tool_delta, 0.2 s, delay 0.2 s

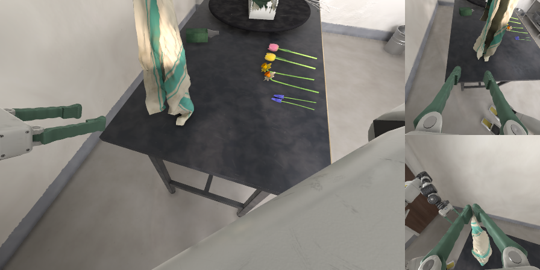R -92 -11 415, -93 34 -14, -15 0 99, 2. L -256 305 243, 36 64 67, 88 0 -47, 60. Camera 505, 0 84 54, 100 0 0

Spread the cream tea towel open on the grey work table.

R500500500500500500499 L500500500
